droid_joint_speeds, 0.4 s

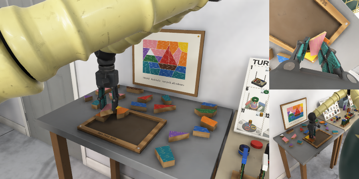R joints 117 39 52 121 -81 -63 57, 617 -127 77, 0 0 -100, -27 96 0, 39. Torso joints 652. Base. Camera 0 -597 455, 81 45 -38, 48 -87 -1

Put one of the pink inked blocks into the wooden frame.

[0.00, 0.03, -0.04, -0.01, -0.02, 0.02, 0.13, 0.70, 0.001, 0.000, 0.000, 0.000]
